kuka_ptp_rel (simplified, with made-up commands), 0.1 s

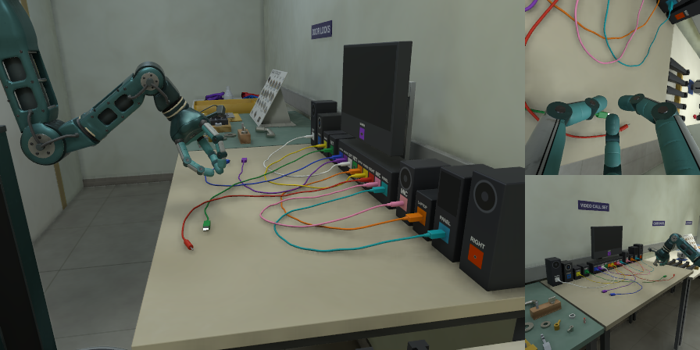R joints -14 0 126 9 -92 92, 478 38 967, 57 -39 -73, -10 -91 41, 17, tips 0 -17 153, 15 9 152, -14 8 152. Torso joints 740. Base. Camera 660 -780 1210, -9 95 -30, 100 8 -3

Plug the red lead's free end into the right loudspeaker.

PTP_REL {A1 -0.02, A2 0.04, A3 -0.07, A4 -0.01, A5 0.02, A6 0.01}
SET_base({forward -7.2, left 0.0, turn_left -0.55})
